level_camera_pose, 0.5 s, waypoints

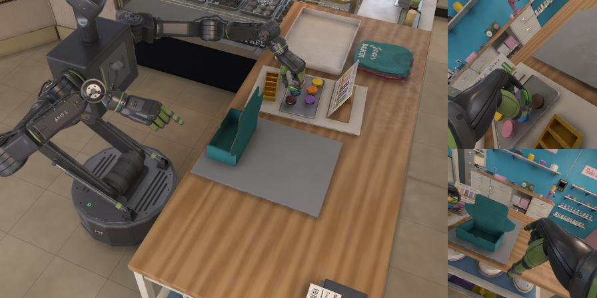R -167 885 895, 44 88 19, 86 -35 -36, 72, tips 15 -12 123, 15 106 124, 6 43 74, -10 40 66, -21 39 60. L 272 1031 1237, 14 98 -15, -76 21 61, 23, tips 15 -20 124, 15 -73 125, 6 -44 69, -10 -41 62, -21 -40 55. Base. Camera 1114, 1 75 67, 100 -1 0
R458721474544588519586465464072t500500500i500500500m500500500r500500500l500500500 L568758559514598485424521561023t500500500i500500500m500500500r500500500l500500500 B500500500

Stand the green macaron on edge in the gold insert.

R458721474544588519586465464071 L557759573493586450407512534009t500495499i501504499
